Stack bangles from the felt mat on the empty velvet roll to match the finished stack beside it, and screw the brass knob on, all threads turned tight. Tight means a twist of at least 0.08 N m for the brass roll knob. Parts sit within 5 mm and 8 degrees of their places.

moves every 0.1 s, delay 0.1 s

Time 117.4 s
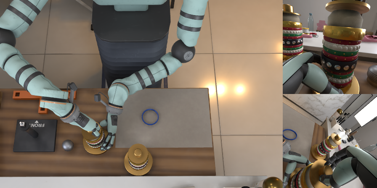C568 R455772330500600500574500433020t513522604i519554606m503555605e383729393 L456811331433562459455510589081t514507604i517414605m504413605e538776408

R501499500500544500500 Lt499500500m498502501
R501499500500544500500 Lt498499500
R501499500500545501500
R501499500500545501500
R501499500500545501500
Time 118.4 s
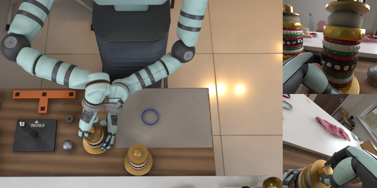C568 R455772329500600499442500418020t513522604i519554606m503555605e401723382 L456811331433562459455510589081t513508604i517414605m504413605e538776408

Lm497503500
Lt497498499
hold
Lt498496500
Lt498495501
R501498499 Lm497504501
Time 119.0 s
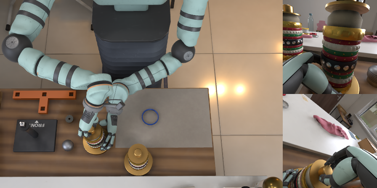C568 R455772329499600499442499418020t514522604i519554606m503555605e401723382 L456811331432561459455510589081t513507603i517414605m504413605e538776408

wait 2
R500499500t502513497i499490497m500497499 Lt499495501i501500500m497505501
Rt501505499i499497499m500499500
Rt500499500i500501500m500501500
Rt500499500m500502500
Rt500499500i500502500m500502500 Lm497506501
Rt500498500i500502500m500503500
Rt500495500i500507500m500506500
Rt500493499i500508499m500506500 Li499500500
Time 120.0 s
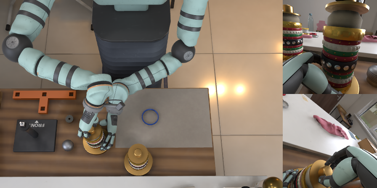C568 R454772329499600499442499418025t513519605i518557606m503557605e401723382 L456810331432561459455510589081t513507604i518414605m504413605e538776408

Rt500496500i500506500 Lm496506501
hold
R501499500501498499500t500499500i499503500m500503500 Lm496507501
R501499501501488499500t500494500i499507500m500508501
R501499501500476500500t500488500i500513500m500513501 Lm497507501
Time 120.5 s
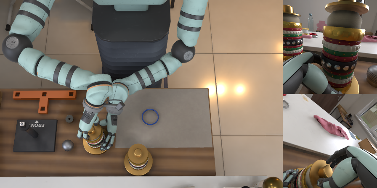C568 R455772329500600500445500416039t513513605i518565606m503564605e400724382 L456810331432561459455510589081t512507604i517414605m503413605e538776408

R500499502500464500500t500484500i500516500m500517500 Lt500495501
R500499502501455500500t500484500i500515500m500516500
R500499501501452500500i500510499
R501499501501452499500
R501499501501452499500 Lm497508500
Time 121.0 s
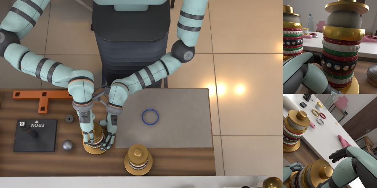C568 R455772329499600502519502402079t513494604i518585605m503585606e386728391 L456810331433561459455510589080t513506604i517414605m503413605e538776408

R500499501501452500500
R500498501501452500500
R500498501501452500500 Lm497508501
R501499501500451500500
R501499501500451500500
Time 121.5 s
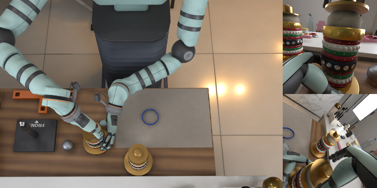C568 R454772330497600502589504456078t513493604i518583606m503586606e387730391 L456810331432562459456510589080t513506604i517414605m503413605e538775408

R501498501500452501500 Lm497509501
R501498501500452501500
R501498501500452501500
R500499501500452501500
R500499500499451502500
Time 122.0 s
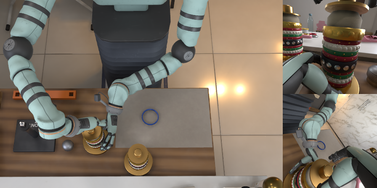C568 R454772330497600498589504545078t513493604i518583606m503586606e406729381 L456810331433562459456510589080t513506604i517414605m503413605e538776408

R500499500499452502500
R500501501499452502500 Lt500495501
R500503501498452502500 Lm497509501
R500505501498452502500
R499506501498453502500 Lm497510501
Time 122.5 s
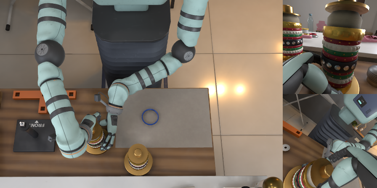C568 R454773329500600494527505596078t513493604i518583606m503586606e429724377 L456810331432561459456510589081t513507604i517414605m503413605e538776408

R499504501499460502500
R499502501499469502500t500503500i500502499m500498499 Lt500495501
R499501502499483501500t500509500i500497499m500493499
R499500502t500512500i500493499m500489500
R500498501500499500500t500506500m500493500
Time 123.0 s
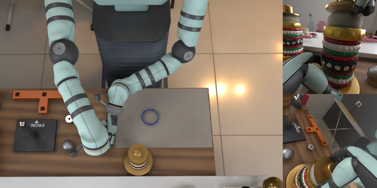C568 R454776329503600494463507593070t513499605i518580607m503582605e437724377 L456810331433561459456510589081t513507604i517414605m503414605e538776408

Rt500504500i500498499m500495500
R500498502i500501500m501500500
Rt500506500i500498501m500498500
Rt500510500i500494501m500497500
R499498502500503500500t500511500i500493501m500496500 Lm498509501
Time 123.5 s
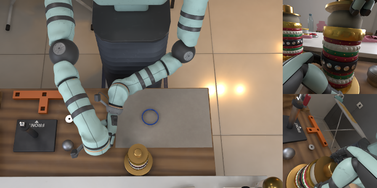C568 R454776329503600494462507592061t513503605i518577606m503577605e438723377 L456810331433561459456510589081t513507604i517414605m503414605e538776408

R500498503500513500500t500511500i500493500m500495500
R500498503500524500500t500511500
R500498503500536500500i499494500
R501498503500544500500 Lm497509501
R501499503500547500500
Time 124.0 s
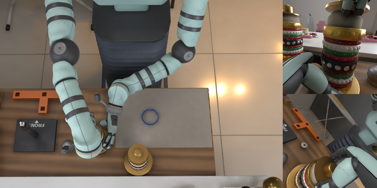C568 R454776329500600493497507600059t514505605i519576606m503576605e437723377 L457811331433561459455510589081t513507604i517414605m504414605e538776408

R501498503500548500500
R501498503500548499500
R502498502500548499500e451515512
R503498501500548499500
R503498501500548499500
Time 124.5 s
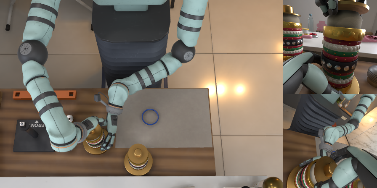C568 R454776329493600496583508556058t514504605i518575606m503575605e405730381 L456810331433562459455510589081t513507604i517414605m504414605e538776408

R503498501500548499500
R503498500500548499500
R503498499500548499500
R503498499499548499500t498512499m501499499 Lt499496500
R502498499499547499500
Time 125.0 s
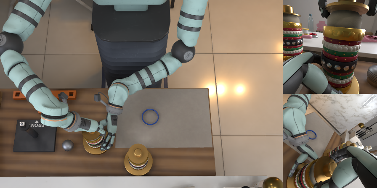C568 R454776330492600503594509467058t515504605i518575606m503574605e387729390 L456810331433562459455510589080t513507604i517414605m504413605e538776408

R502498499500548499500
R502498498500548499500
R502498497499548500500 Lm497511500
R501498497499549500500
R500498498500549500500
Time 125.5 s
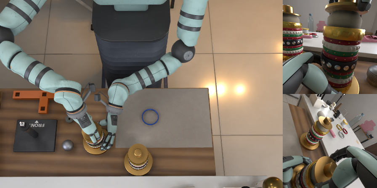C568 R455777330498600507531507405058t513504604i518575606m504575605e387723389 L456810331433561459455510589080t513507603i517414605m503413605e538776408

R500497498500548501500
R500497498500547501500
R499497498499541501500
R499497499499531502500
R499497499500517502500t501512500i499496500m500498500 Lm497510501
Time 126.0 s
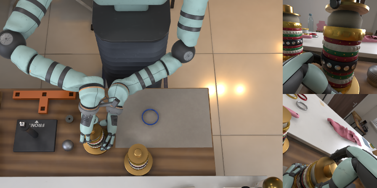C568 R455776329505600506455508411058t512504604i518574606m504575605e398720383 L456810331432561459455510589081t513507603i517414605m503414605e538776408

hold
hold
Rt501509500i499497500
Rt500503500i500499500m500499500
Rt499500500i500501500m500501500
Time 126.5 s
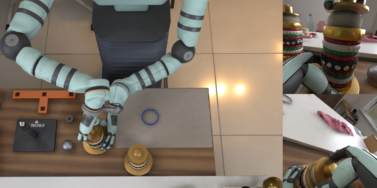C568 R455776329505600505442507419058t513504604i518574606m504575605e401719381 L456810331433561459455510589081t513507603i517414605m503414605e538776408

Rt499499500i500501500m500502500
Rt500499500i500502500m500503500
Rt500499500i500503500m500503500
Rt500494500i500506500m500506500
R500499501t500490499i500510499m500509500
Ri500507499m500507500
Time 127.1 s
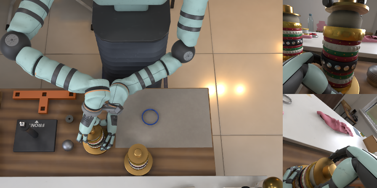C568 R455776329504600505442507418070t513498604i518580606m504580605e401719381 L456810331433561459455510589081t513507603i517414605m503414605e538776408

Rt500496500
Rt500500501
hold
R501499501500498500500
R500499501500488500500i500501500
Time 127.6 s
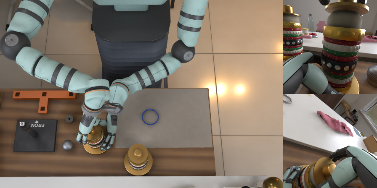C568 R455776329504600506444507418080t513492604i518585605m504586605e401719381 L456810331433561459455510589081t513507603i517414605m503414605e538776408

R500499501500476500500
R500499501500464500500
R500499501500456500500
R500499502500453500500
R501499502500452500500
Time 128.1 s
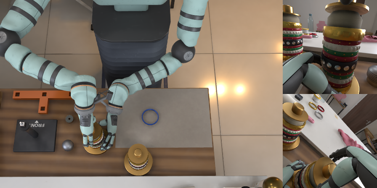C568 R454776329499600507509507401081t513493604i518586605m504586605e389723388 L456810331433561459455510589081t513507603i517414605m503414605e538776408

R501498501500451499500
R500498501500452499500
R500499501500452499500
R500499501500452500500
R501498501500452500500
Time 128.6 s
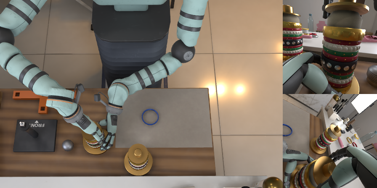C568 R454776330494600503585507448081t513493604i518586605m504586605e386727391 L456810331433562459455510589081t513507603i517414605m503414605e538776408

R501499501500452500500
R501499501500451500500
R501499501500451500500
R501499501500451500500
R500499501500452501500
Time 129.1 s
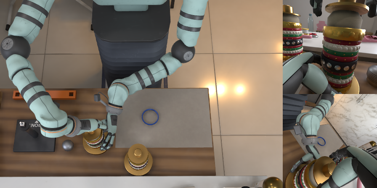C568 R454776329494600497593506537081t513493604i518586605m504586605e401730383 L456810331433561459455510589081t513507603i517414605m503414605e538776408

R500498501500452501500 Lm497510501
R500498501499452501500
R500498501499452502500
R500498500499451502500
R500498500499451502500 Lt498495501
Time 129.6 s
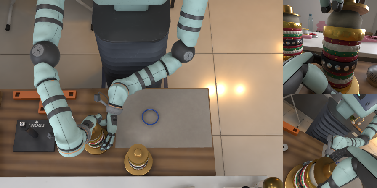C568 R454776329499600493536506593081t513493604i518586605m504586605e423726377 L456810331433561459455510589081t513507603i517414605m503414605e538776408

R500498501499453502500
R500498501499460502500
R499498501499470502500t500504500i500495500m500497500
R499497501500483501500t500509500i500490500m500491500 Lm497509501
Rt500509501i500492501m500496501 Lt499495501
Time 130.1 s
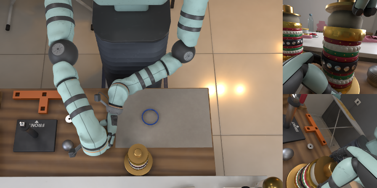C568 R454776329503600494463507593073t513497605i518581605m504583605e438724377 L456810331433561459455510589081t512508603i517414605m503415605e538776408

Rt500505501i500497501m500498501
R499499502t500509501i499495501m500497500
Rt500510500i499493500m500495499 Lm497508501
hold
Ri500495500m500497500 Lm497508500
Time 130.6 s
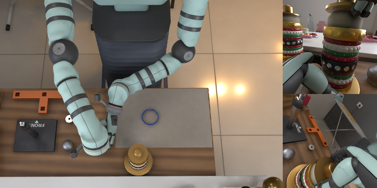C568 R454776329503600494462507592059t512505605i517576606m504578605e437724377 L456810331433561459455510589081t512508603i517414605m504415606e538776408

R500498502500502500500t501508500i500494500m500496500
R500498502500512500500t501509500i500493500
R500498502500525501500
R501498503500537501500
R501498503500544500500
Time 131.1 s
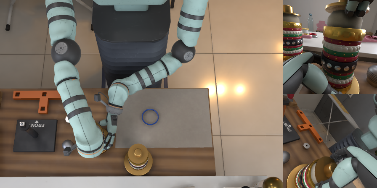C568 R454777329500600493497507600058t513506605i518575605m504577605e438723377 L456810331432561459456510589081t513507603i517414605m504414605e538776408

R500498503500547499500 Lm497508500
R500498503500548500500
R501498502500549500500
R502498502500549499500
R502498501500549499500 Lm497508501
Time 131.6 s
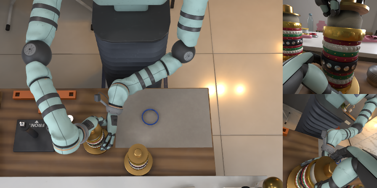C568 R454777329493600495577508563058t514505605i518575605m504576605e410727379 L456810331432562459456510589081t513507604i517414605m503414605e538776408

R502498501500549499500 Lt499495501
R502498501499548499500
R502498500499548499500t498509499
R502498500500548499500
R502498499500548498500
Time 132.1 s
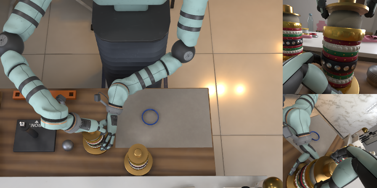C568 R454777330491600501598509485057t514505605i518574605m504576605e392729387 L456810331432562459456510589080t513507604i517414605m503414605e538776408

R502498499499547499500t499511500i500493500m500497500
R502497499500548499500 Lm497508501
R501497499500548499500t499512500i499493500m500497500
R501498499500548500500 Lt500496500
R501498498499548500500
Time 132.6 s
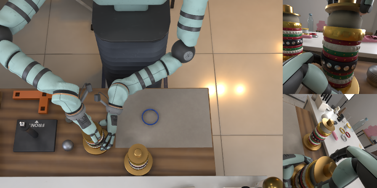C568 R454777330497600507540508409057t513504605i518574605m504575605e386721389 L456810331432561459456510589080t513506604i517414605m503414605e538776408

R500497498499549500500
R500497499500549500500 Lt499496501m497509501
R500498499500547500500
R500497499499540501500
R500497499499531501500
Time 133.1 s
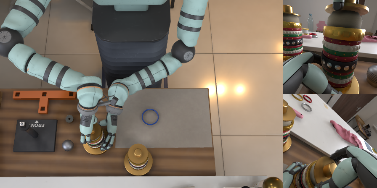C568 R455777329503600506456507411057t512504605i518573605m504574605e398717382 L456810331432561459456510589080t513507604i517414605m503414605e538776408

R499497500500518501500 Lt499495501
hold
R499497500500501500500
hold
Rt501510500i500496500m500498500 Lt499496500
Rt500503500i500499500m500499500
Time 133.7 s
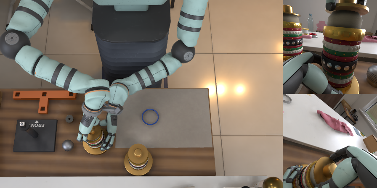C568 R454777329504600506442507419058t512503605i518573605m504575606e402716381 L456810331432561459456510589080t513506604i517414605m504414605e538776408

Rt500499500i500501500m500501500
Rt500499500i500501500m500502500 Lt499495501
Rt500499500i500502500m500503500
Rt500499500i500503500m500503500
R501499501t500495500i500508500m500506500
Rt500490499i500510500m500509500
Rt500492499
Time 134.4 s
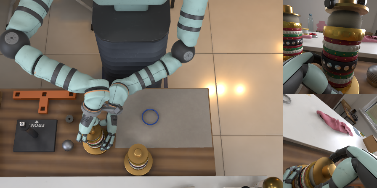C568 R454776329504600506442507419066t512499605i518578606m504579606e402716381 L456810331433561459455510589080t513506604i517414605m504414605e538776408

Rt500496500i500504500
R501499501500498500500
R501499501500488500500 Lt498496500
R501499501500475500500
R500499501500464500500 Lm496509500
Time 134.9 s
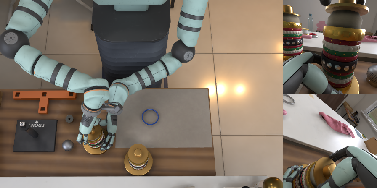C568 R455776329503600506453507412081t512492604i518585606m504586606e398718383 L456810331432561459455510589080t513506604i517414605m504414605e538776408

R500499501500456500500 Lt498495501
R501499501500452500500
R501498501500452500500
R500498502500452499500 Lt499495501
R500499502500452499500 Lm497509501
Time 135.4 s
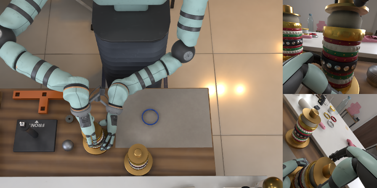C568 R454776329496600507536508407081t512492604i518585606m504586606e385722390 L456810331433561459455510589081t513507604i517414605m503414605e538776408

R500499501500452499500
R501498500500452500500
R501499501500452500500
R501499501500451500500
R500499501500451500500
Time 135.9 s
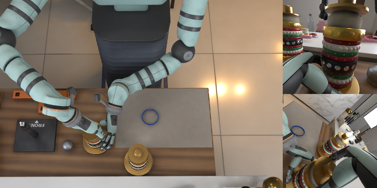C568 R454777329493600502596508473081t512492604i518585606m504586606e390728388 L456810331433561459455510589080t513507604i517414605m503414605e538776408

R501498501500452500500 Lm498509501
R501498501500452500500
R500499501500451500500
R500499501500451501500
R500498501499452501500 Lm497508501
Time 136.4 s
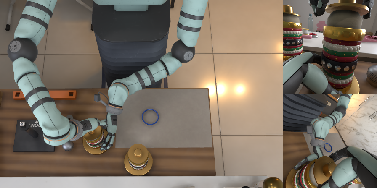C568 R454777329496600496579506561081t512492604i518585606m504586606e412728379 L456810331433561459455510589081t513507604i517414605m503414605e538776408

R500498501499452502500
R500498500499452502500
R500498500499452502500
R500498501499453502500
R500497501499460502500
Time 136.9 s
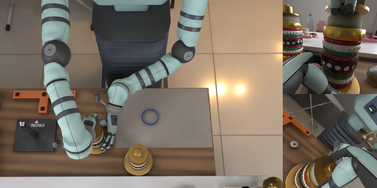C568 R454777329502600493500507600081t512492604i518585606m504586606e437724377 L456810331432561459455510589080t513507604i517414605m504414605e538776408

R499498501499469502500t501504501i500499500m500498500
R499498501500483501500t501510501i500494500m500493500 Lm497507501
R499498501500495501500t500513500i500491499m500489499
Ri500500499m500489500
Rt500498500i500505499m500503500
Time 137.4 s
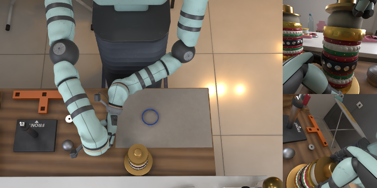C568 R454777329503600494462507592063t513503605i518578607m504578605e438724377 L456810331433561459455510589080t513507604i517414605m503414605e538776408

Rt500499501i500504500m500505500
R500498502500502500500t500503502i500498501m499500500
R500499503500512500500t501513499i500488500m500493499
R500499502500525500500 Lm497507500
R500499502500536500500t500507499i500494499m500496500
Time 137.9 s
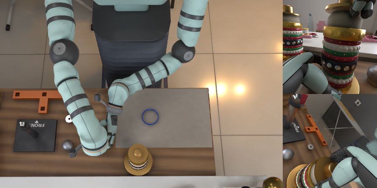C568 R454777329502600493475507597058t513506606i518577607m503576605e440723377 L456810331432561459455510589080t513507604i517414605m503414605e538776408

R501498503500544500500t500507499
R501497503500547500500t500510499i499493500m500495500
R500498503500548500500
R501497503500548499500
R502497502500548499500 Lm497507501
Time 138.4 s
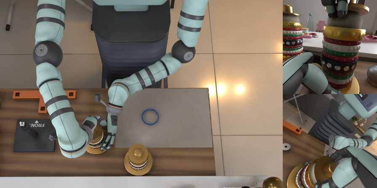C568 R453777329495600494549508587056t513507605i518576606m504574605e422726377 L456810331432562459456510589080t513507604i517414605m503414605e538776408

R502497501500548499500
R502497501500548499500t499510500i500495500m500498500
R502497501499548499500t499509500i500496500
R502497500499548499500t499508500
R502497499500548499500t499509500
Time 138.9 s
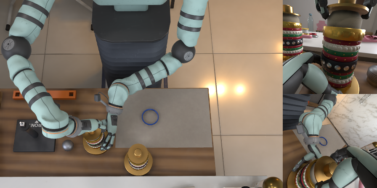C568 R454777330491600499600509503056t513506605i518576606m504574605e392729387 L456810331433562459456510589080t513506604i517414605m503414605e538776408

R502497499500548498500t499510499i499495500
R502497499499548499500t499511499
R502497499500548499500t499512499m500497499
R502497499500548499500t499510500
R502497498499548500500t499508500i500497501m500498500 Lm497508501
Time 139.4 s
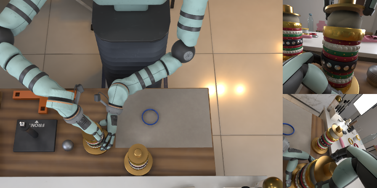C568 R454777330495600506563508423056t513506604i518575605m504574605e385723390 L456810331432561459456510589080t513506604i517414605m503413605e538776408

R501497498499548500500t499507500i500498500m500499500
R500497498499549500500
R500497498500549500500t500512500i499496500m500498500
R500497499500547500500t500513499
R500498499499540501500t500514499
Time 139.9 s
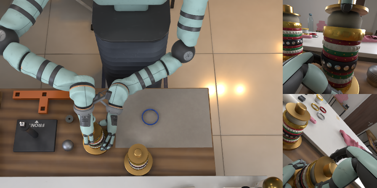C568 R455777329503600508477508403056t513505605i518575605m504573605e395719384 L456810331432561459455510589080t513506604i517414605m503413605e538776408

R499497499500531502500i500496500 Lm497509501
R499497499500518502500t501512499
Rt501511500
Ri500497500
Rt501509500i500498500
